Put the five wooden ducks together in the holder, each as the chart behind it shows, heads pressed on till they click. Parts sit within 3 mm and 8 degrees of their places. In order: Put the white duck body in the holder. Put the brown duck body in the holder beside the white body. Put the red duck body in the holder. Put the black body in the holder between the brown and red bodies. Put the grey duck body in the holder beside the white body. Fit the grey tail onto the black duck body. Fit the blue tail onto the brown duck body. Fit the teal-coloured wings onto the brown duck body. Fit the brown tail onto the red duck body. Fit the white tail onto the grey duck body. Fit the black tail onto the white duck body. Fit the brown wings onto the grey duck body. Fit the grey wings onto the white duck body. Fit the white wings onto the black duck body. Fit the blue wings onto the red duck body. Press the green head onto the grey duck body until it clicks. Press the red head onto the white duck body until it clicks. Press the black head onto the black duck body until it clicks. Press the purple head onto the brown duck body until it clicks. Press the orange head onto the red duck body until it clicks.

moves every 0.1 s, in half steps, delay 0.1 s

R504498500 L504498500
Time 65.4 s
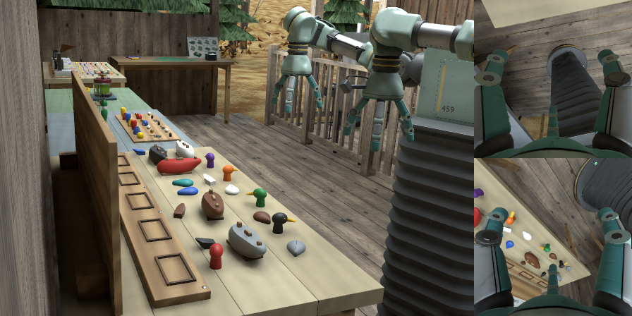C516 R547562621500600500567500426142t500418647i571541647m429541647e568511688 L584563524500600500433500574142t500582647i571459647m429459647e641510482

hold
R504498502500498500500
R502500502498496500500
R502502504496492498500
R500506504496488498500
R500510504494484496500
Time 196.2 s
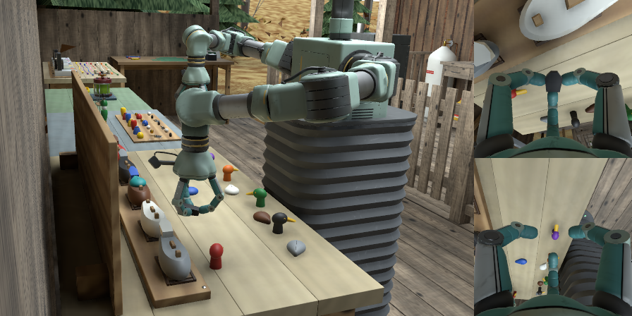C516 R468579672501600500600499505054t500466635i530517636m470518637e498525736 L481607510499600500453500588025t500522632i518490632m484490632e546534484

L403476564502614502500
L403482566502614504500
L405488564504612504500
L415492557504600504500
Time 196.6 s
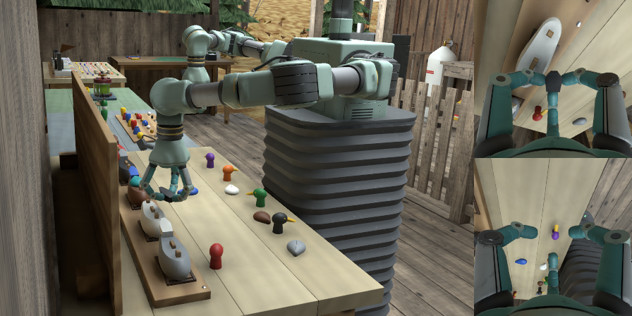C516 R468579672501600500600499505054t500466635i530517636m470518637e498525736 L464603521499600502518498598025t500522632i518490632m484490632e532530494

L431498547504584502500
L451504533502562502500
L472506520500538502500
L488506510500520502500
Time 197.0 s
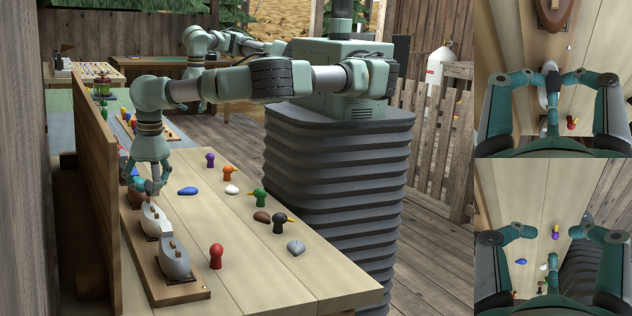C516 R468579672501600499600499505054t500466635i530517636m470518637e498525736 L453603529500600504559497581025t500522632i518490632m484490632e521530505

hold
hold
hold
hold
L502506500494496498500
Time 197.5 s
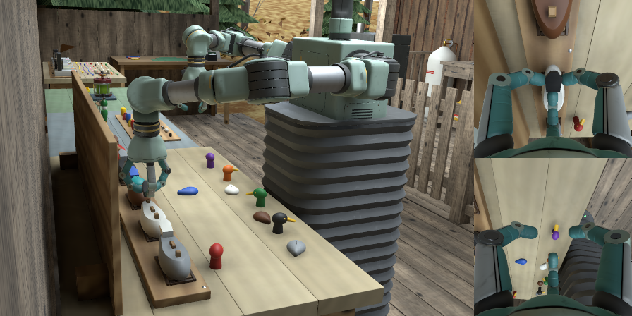C516 R468579672501600499600499505054t500466635i530517636m470518637e498525736 L452604530499600504563497578025t500522632i518490632m484490632e519531507

L502512498490490498500
L504516498
L504516498
L504514498498498500500
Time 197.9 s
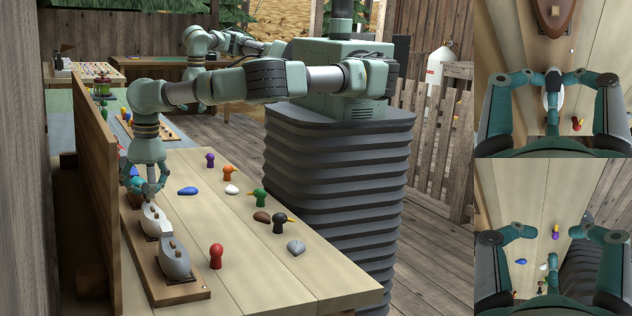C516 R468579672501600499600499505054t500466635i530517636m470518637e498525736 L451606529500600501560499580025t500522632i518490632m484490632e518531509

L504512498
L504510498
hold
hold
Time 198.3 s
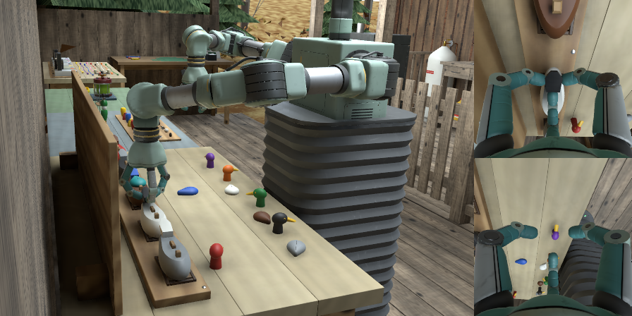C516 R468579672501600499600499505054t500466635i530517636m470518637e498525736 L452608529500600500560500580025t500522632i518490632m484490632e518533509

hold
L504498500
hold
hold
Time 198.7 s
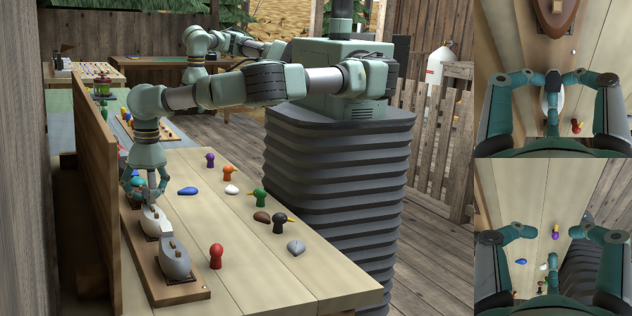C516 R468579672501600499600499505054t500466635i530517636m470518637e498525736 L452609529500600500560500580025t500522632i518490632m484490632e518533509

hold
hold
L504498498
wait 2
Lt500499500i499501499m500501500
Lt500499500i499500500m501500500
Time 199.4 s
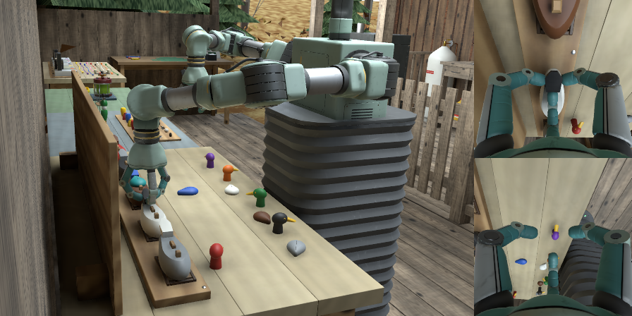C516 R468579672501600499600499505054t500466635i530517636m470518637e498525736 L452609529500600500560500580025t500522632i518490632m484490632e518533509

Lt500502500i501499500m499499500
Lt500503500i503499500m497498500
Lt500505500i504498500m496498500
Lt500505500i505497500m494497500
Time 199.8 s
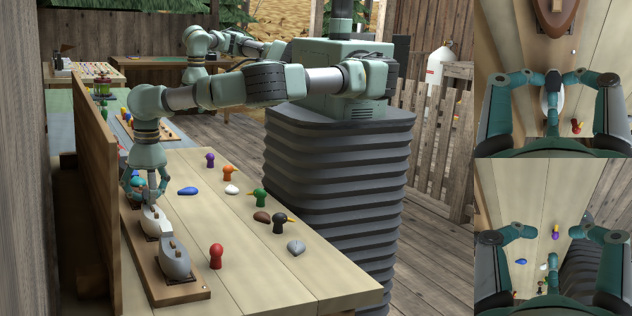C516 R468579672501600499600499505054t500466635i530517636m470518637e498525736 L452609529500600500560500580028t500524632i519489632m483489632e518533509

Lt500503500
Li503498500
Lm498499500
hold
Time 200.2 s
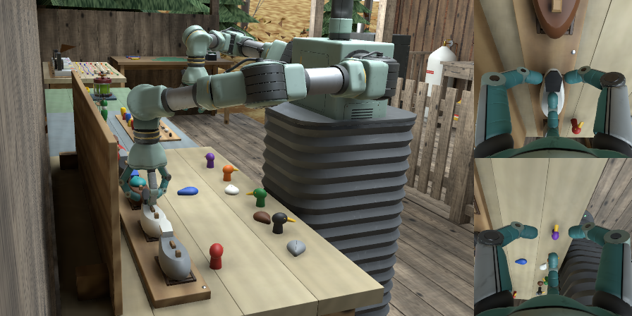C516 R468579672501600499600499505054t500466635i530517636m470518637e498525736 L452609529500600500560500580039t500528632i524486632m477486632e518533509

L504492500
L504482500
L504466500
L504450498
L504448498
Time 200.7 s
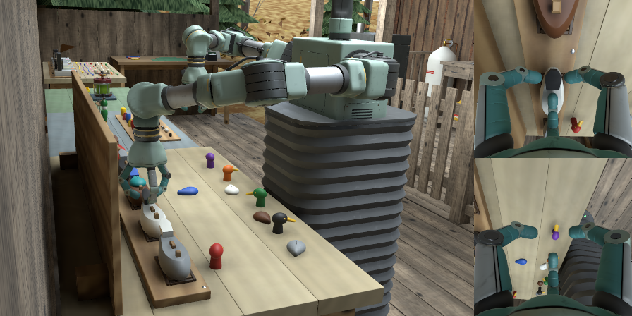C516 R468579672501600499600499505054t500466635i530517636m470518637e498525736 L452607529500600500560500580040t500528632i524486632m476486632e518532509

L506454500
L516466502500502500500t500506503i506496504m494497504
L530474505500506500500
L554484511500512500500t500505502i505497503
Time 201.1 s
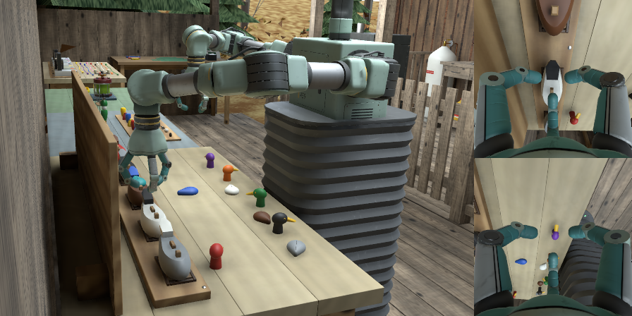C516 R468579672501600499600499505054t500466635i530517636m470518637e498525736 L452600529500600500560500580042t500529633i525485633m475485633e519527508

L584498519500520500500
L614512526500526500500
L637526532500532500500
L651536535502534500500e569518433
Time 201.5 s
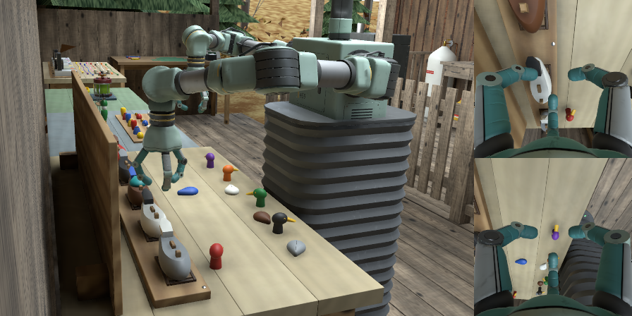C516 R468579672501600499600499505054t500466635i530517636m470518637e498525736 L460599531500600499565500576052t500534635i530482636m471483636e525525501

L657544537502536498500e567524439
L659548539502536498500e563530445
L659548539502536498500
L657546539502536500500
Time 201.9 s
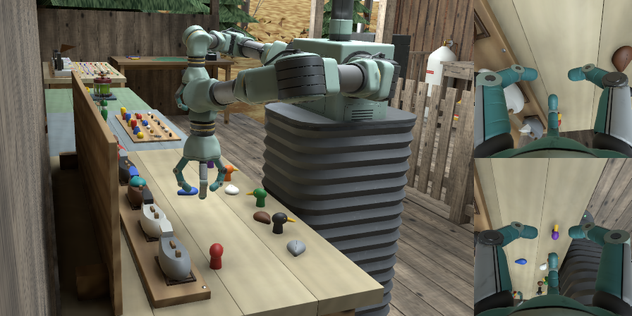C516 R468579672501600499600499505054t500466635i530517636m470518637e498525736 L486606537500600499580501561053t500534635i530482636m471483636e536528491

L655546537502536500500
L643542534502534500500
L626534530500530498500
L594526524500522498500
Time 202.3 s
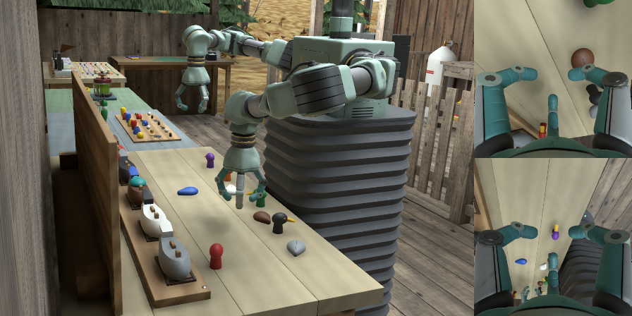C516 R468579672501600499600499505054t500466635i530517636m470518637e498524736 L510613543499600500590501544053t500534635i530482636m470483636e544532485

L558514513
hold
hold
hold
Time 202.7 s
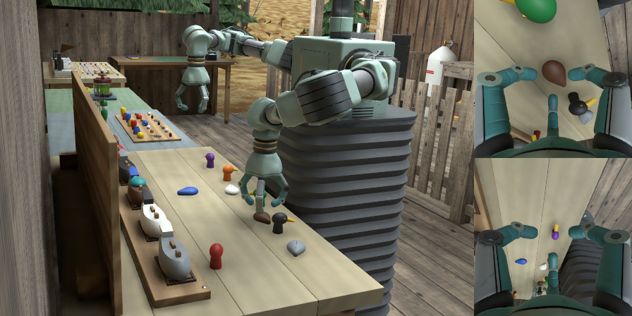C516 R468579672501600499600499505054t500466635i530517636m470518637e498524736 L522617546500600500594500535053t500534635i530482636m470483636e545535484

L502498500
L502498500
hold
hold
L500500500
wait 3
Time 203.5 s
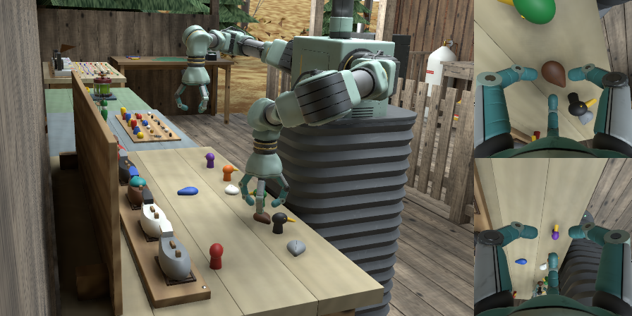C516 R468579672501600499600499505054t500466635i530517636m470518637e498524736 L522617546500600500594500535053t500534635i530482636m470483636e545535484

L502510500
L502522500500498502500
L502534500
L502538500
L500534500
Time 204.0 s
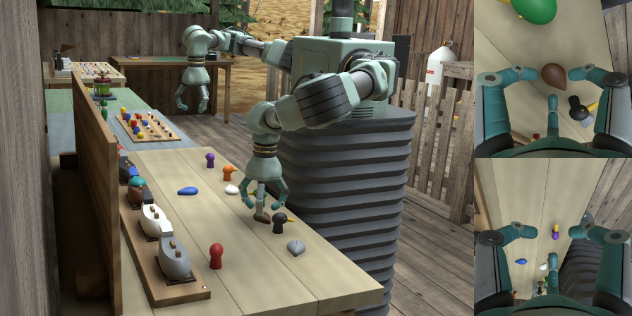C516 R468579672501600499600499505054t500466635i530517636m470518637e498524736 L522619546500600500594500535053t500534635i530482636m470483636e545537484

L502526500
L502516500
hold
Lm499499500
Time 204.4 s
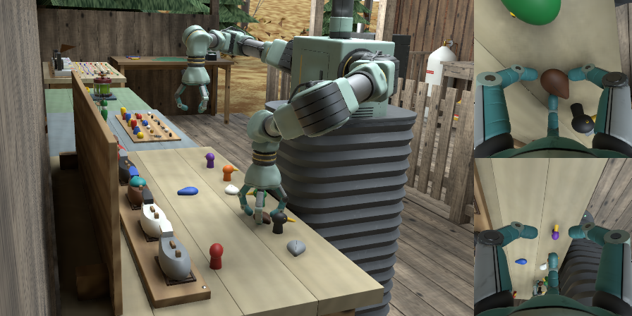C516 R468579672501600499600499505054t500466635i530517636m470518637e498524736 L522625546499600500593501536052t500534635i530483636m470483636e544540485

Lt500497499i497502497m503502497
Lt500494497i496503497m505502497
Lt500495498
L502500498t500498499i497502499m504502499
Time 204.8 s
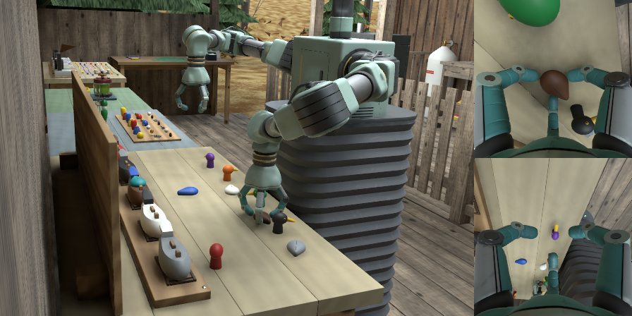C516 R468579672501600499600499505054t500466635i530517636m470518637e498524736 L522625546499600500593501536047t500531633i527484633m472484633e544541485

Lt500504502i495503500m501500500
Lt500496499i489506495m511506495
Lt500485493i480512486m521512486
Lt500487495i486508491m515510491
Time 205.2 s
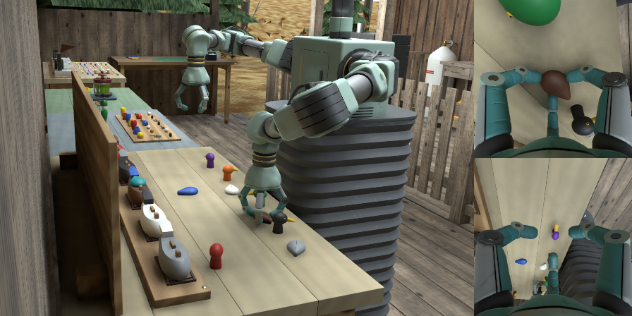C516 R468579672501600499600499505054t500466635i530517636m470518637e498524736 L522625546500600500593500536041t500531633i523487632m476486632e544541485

Lt500488495i489507493
Lt500488495m513510491
Lt500487494i488508492m514511490
Li487509492m514512490
hold
Lt500486493i487510491m516513489
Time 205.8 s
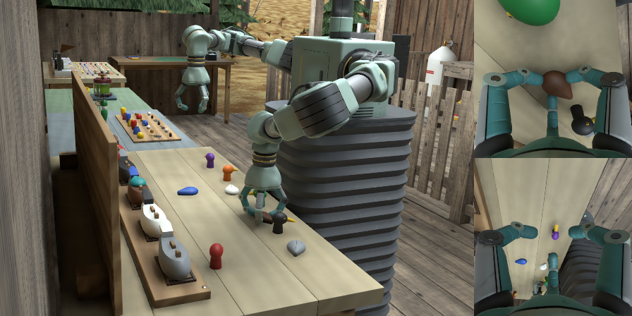C516 R468579672501600499600499505054t500466635i530517636m470518637e498524736 L522625546500600500593500536037t500529633i521487631m478486631e544541485

Lt500485493i486511490m516513488
L502492498
L502482498t500484492i485511489m517514487
L502472498500498500500i485512489m518515486
L500464494500494500500t500483491i484512488
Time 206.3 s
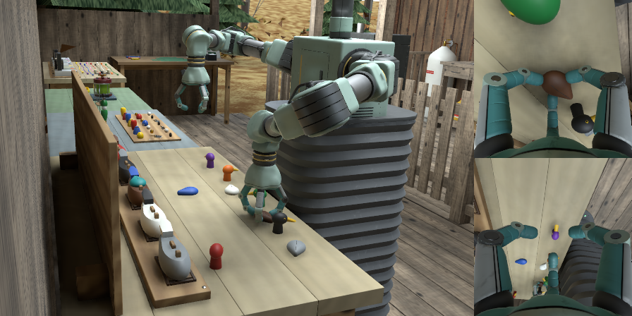C516 R468579672501600499600499505054t500466635i530517636m470518637e498524736 L522624546500600500593500536037t500529633i521488631m478486632e545540485

L492460484502482500500i484513488m518516485
L483456468502466500500t500482490i483513487m519516484
L471456447500444500500
L459454425500420500500t500481489i482514486m520517483
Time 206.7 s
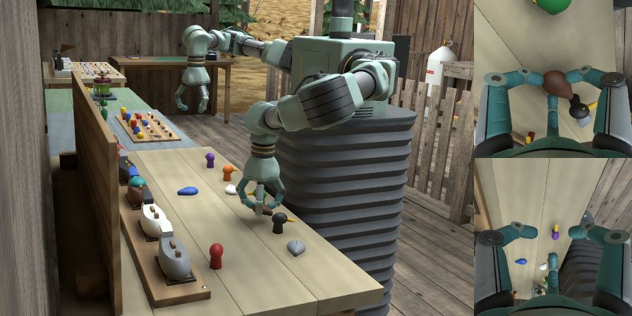C516 R468579672501600499600499505054t500466635i530517636m470518637e498524736 L520618543500600500589500546037t500529633i521488631m477486632e547537483

L448456409500402500500
L442460399500392500500t500479488m521518482
L438464395500386500500t500479487i481515485m521518481
L438466393500384500500
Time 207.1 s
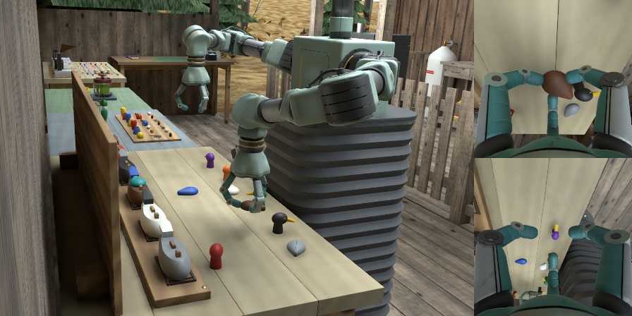C516 R468579672501600499600499505054t500466635i530517636m470518637e498524736 L513612531500600500560500580037t500529633i521488631m477486632e555534479

L438466393500384500500t500478486i481515484m522519480
L438466393500384500500
L438466393500384502500
L438468393500384502500
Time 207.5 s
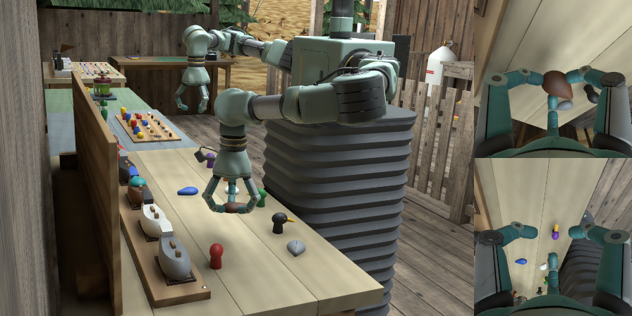C516 R468579672501600499600499505054t500466635i530517636m470518637e498524736 L501607513500600501493499600037t500529633i521488631m477486632e560533477

L438468393500384502500
L438468393500384500500
L438468395500384500500
L438470395498384500500i482515485
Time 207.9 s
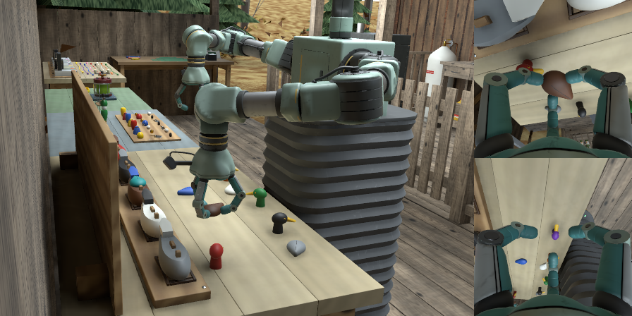C516 R468579672501600500600499505054t500466635i530517636m470518637e498524736 L490602496500600501435499576037t500529633i521488631m477486632e559533477

L440474399498388500500
L442480403498392500500
L451488415498406500500
L463498433498426502500
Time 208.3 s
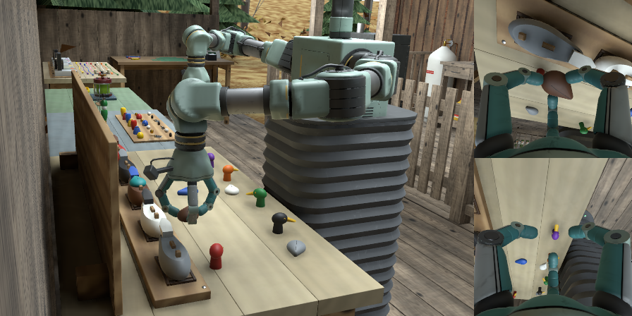C516 R468579672501600500600499505054t500466635i530517636m470518637e498524736 L480598479500600500403500524037t500529632i521488631m477486632e552533480

L475508454498448502500i482515486m521520481
L484516472498468502500
L492524484500482500500
L498532492500492500500
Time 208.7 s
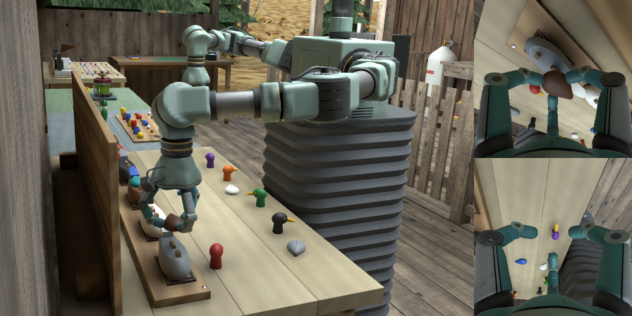C516 R468579672501600500600499505054t500466635i530517636m470518637e498524736 L476600472500600500400500495037t500529633i521488631m477486632e546534483

L502532496
Li483516486
L502508500
hold
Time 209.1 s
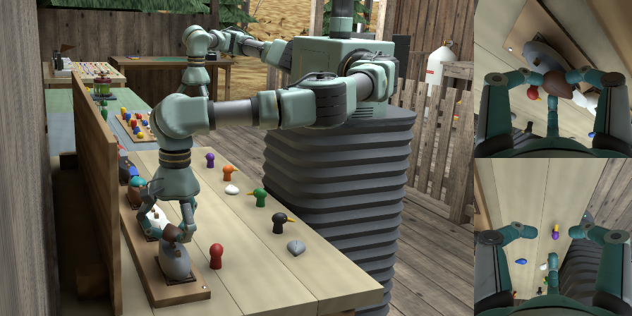C516 R468579672501600500600499505054t500466635i530517636m470518637e498524736 L475604471500600500400500492037t500529633i521488632m477486632e545537484

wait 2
L504506502498496502500
L504514504498494504500i484515487m520521481
L506520504
L504518502
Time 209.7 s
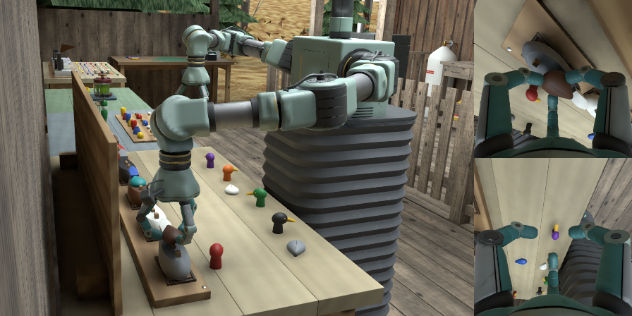C516 R468579672501600500600499505054t500466635i530517636m470518637e498524736 L475605471499600499400499492037t500529633i521488632m477486632e545538484

L504514500
L504512500
L504510502
L502508502t500478485i485516487
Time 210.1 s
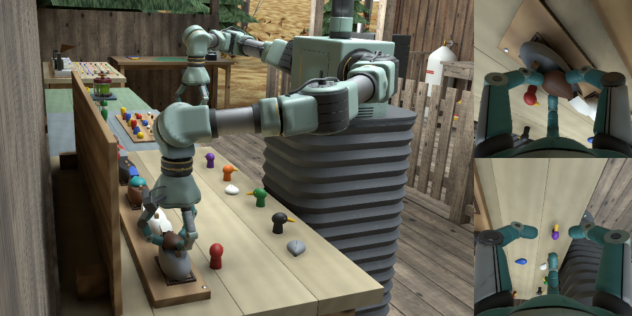C516 R468579672501600500600499505054t500466635i530517636m470518637e498524736 L475608471498600499401498490037t500529633i520488632m477487632e546540484

hold
L502500500
hold
Lt500478486i486515488m519521481
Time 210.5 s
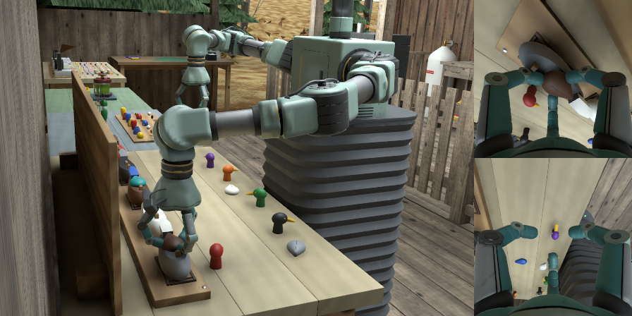C516 R468579672501600499600499505054t500466635i530517636m470518637e498524736 L475610472498600499401498490037t500529632i521488632m477487632e546540484

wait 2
Lt500488494i492508495m512510492
Lt500500499i499500500m501500500
Lt500501502i501499500m499499500
Lt500501502i502499500m498499500
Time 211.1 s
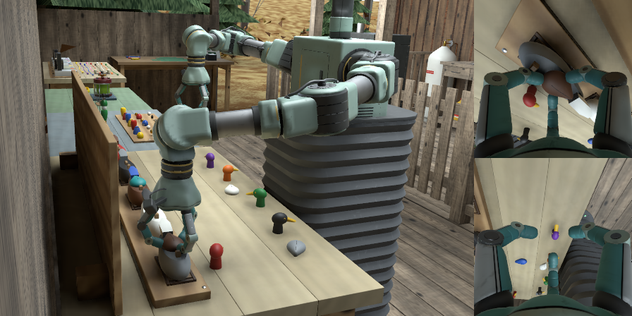C516 R468579672501600499600499505054t500466635i530517636m470518637e498524736 L475610472498600499401498490037t500530632i521488632m477487632e546540484

hold
hold
L504494500
L504484500
L504470500t500499499
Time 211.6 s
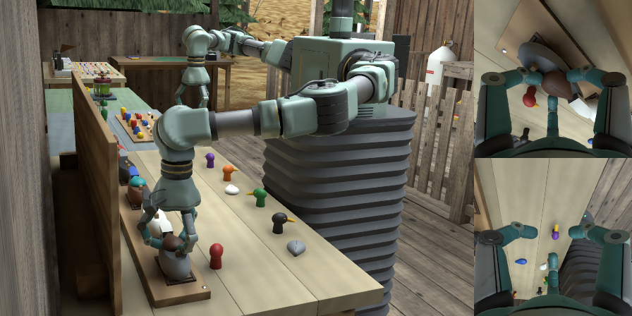C516 R468579672501600500600499505054t500466635i530517636m470518637e498524736 L475610472498600499401498490042t500531634i523487632m475485632e546540484

L502456500
L504450502t500503503i507496504m495497504
L508454504500498500500t500502501
L518462510500496500500t500503501
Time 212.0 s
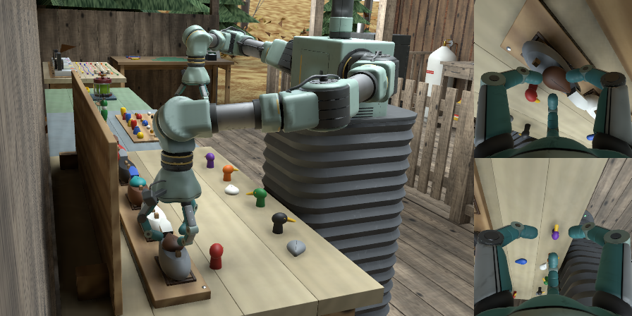C516 R468579672501600500600499505054t500466635i530517636m470518637e498524736 L475606471498600499401498490041t500531634i523487632m475485632e546537483

L530472515500492500500t500502500m498499501
L554480527500484500500i501499501
L585490543500474500500
L615502560500466500500
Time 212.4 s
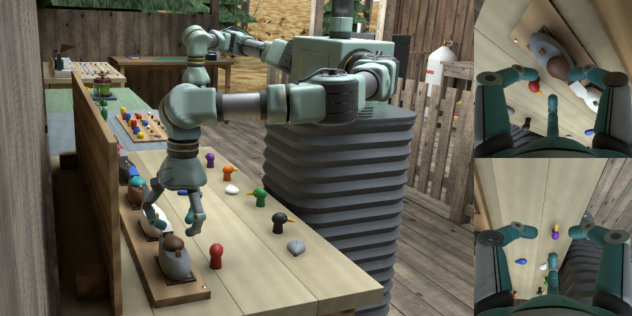C516 R468579672501600499600499505054t500466635i530517636m470518637e498524736 L479600473498600499401498486053t500534636i530483636m470483636e551535481

L635514570502460500500
L645522574502458498500
L649526579502456498500
L649528581502456498500
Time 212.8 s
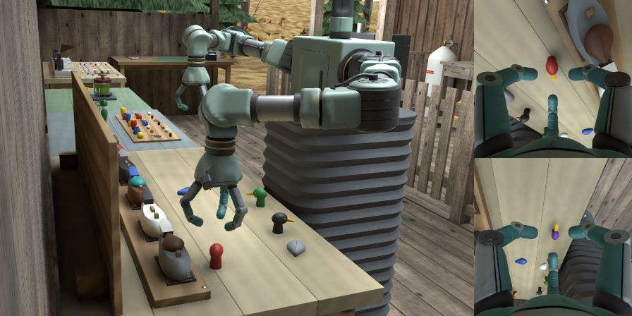C516 R468579672501600499600499505054t500466635i530517636m470518637e498524736 L498601483498600498406497467053t500535636i530483636m470483636e569536474

L649528581502456498500
L645530578504456498500
R502498500 L639534574504458498500
L621538564504464500500
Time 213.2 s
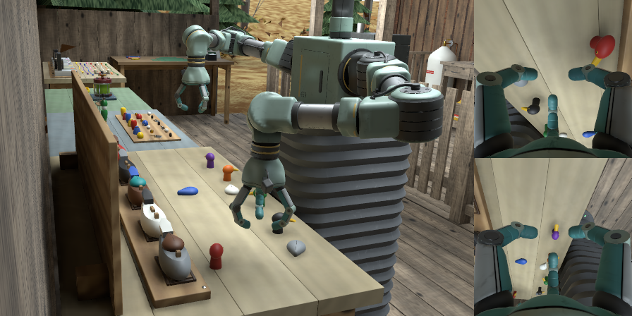C516 R468579672501600500600499505054t500466635i530517636m470518637e498524736 L521606495499600498416498445053t500535636i530483636m470483636e587539471

L595542550502472500500
L563542533502482500500
L536542521
L518536510500494498500
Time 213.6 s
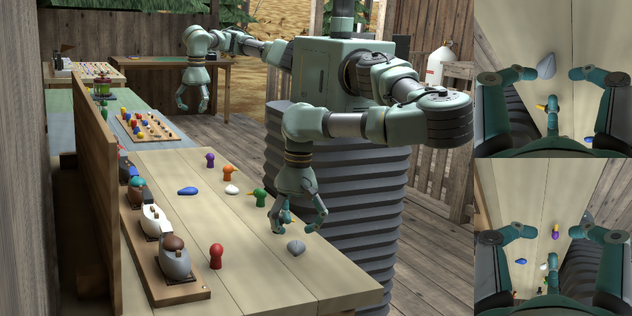C516 R468579672501600500600499505054t500466635i530517636m470518637e497524736 L538613504499600499427499432053t500535636i530483636m470483636e599541472

hold
hold
L502502500500500500500
hold
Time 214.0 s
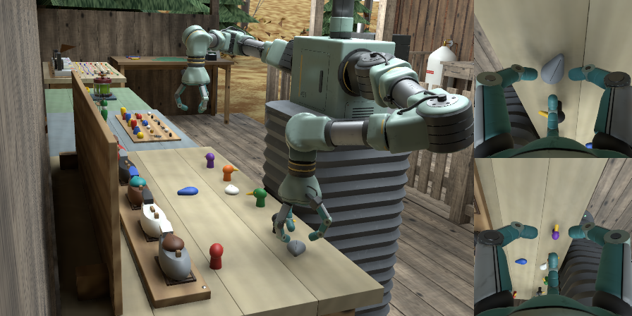C516 R468579672501600500600499505054t500466635i530517636m470518637e497524736 L540618505500600500429500430053t500535636i530483636m470483636e600543472

hold
L502508500
L502520500502498500500
L502532502
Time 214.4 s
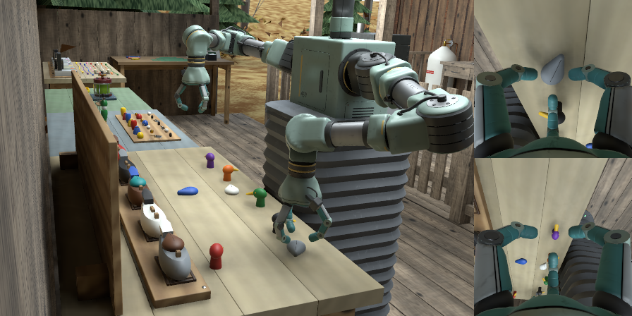C516 R468579672501600500600499505054t500466635i530517636m470518637e497524736 L540618505500600500429500430053t500535636i530483636m470483636e600543472

L502536502
L502532502
L502524500
L502514500
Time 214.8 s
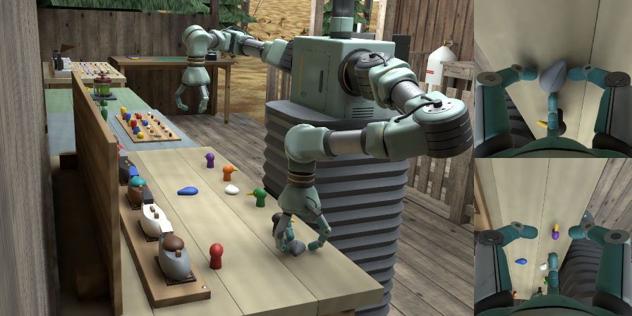C516 R468579672501600500600499505054t500466635i530517636m470518637e497524736 L540623505500600501429500429053t500535636i530483636m470483636e599545472

hold
Lt500497498i497502497m503502497
Lt500494497i496503497m504503497
L502504500i496502498
